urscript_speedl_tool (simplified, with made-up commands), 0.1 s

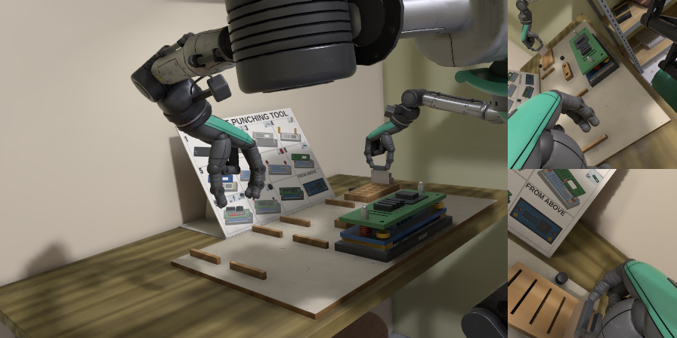R 346 282 1402, -3 100 3, -68 -4 73, 23, tips 15 20 124, 15 71 125, 7 44 65, -9 40 58, -21 40 52. L -42 177 741, 0 100 0, -72 0 -69, 48, tips 15 -15 124, 23 -78 125, 7 -78 126, -10 -40 66, -21 -39 59. Base. Camera 1178, -2 18 98, 100 9 0

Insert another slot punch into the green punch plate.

right: speedl(in_tool([0.193, -0.114, -0.051, 0.00, 0.00, 0.00]), a=5)
right: rq_move(235)
right: set_thumb([0.000, 0.000, 0.000])
right: set_index([0.000, 0.000, 0.000])
right: set_middle([0.000, 0.000, 0.000])
right: set_ring([0.000, 0.000, 0.000])
right: set_little([0.000, 0.000, 0.000])
left: speedl(in_tool([0.000, 0.000, 0.000, 0.00, 0.00, 0.00]), a=5)
left: rq_move(127)
left: set_thumb([0.000, 0.000, 0.000])
left: set_index([0.000, 0.000, 0.000])
left: set_middle([0.000, 0.000, 0.000])
left: set_ring([0.000, 0.000, 0.000])
left: set_little([0.000, 0.000, 0.000])
set_base([0.000, 0.000, 0.00])
